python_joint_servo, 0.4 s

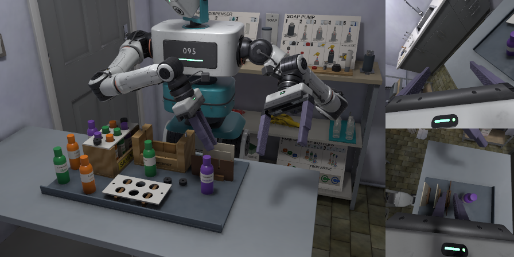R joints 76 3 -67 87 -101 83 -9, 428 158 974, 1 47 -88, 100 -2 0, 22. L joints 18 57 7 129 -131 83 -11, 526 374 1054, 82 0 -57, -37 -76 -53, 128. Torso joints 341. Base. Camera 1412 439 1541, -85 -29 -45, -31 95 -2
right.servo_j([1.332, 0.045, -1.168, 1.526, -1.766, 1.454, -0.162])
right.gripper.move(0.022)
left.servo_j([0.312, 1.002, 0.128, 2.253, -2.294, 1.442, -0.198])
left.gripper.move(0.128)
torso.move(0.341)
base.move(0.000, 0.000, 0.000)

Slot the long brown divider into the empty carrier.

right.servo_j([1.242, 0.067, -1.238, 1.531, -1.834, 1.367, -0.191])
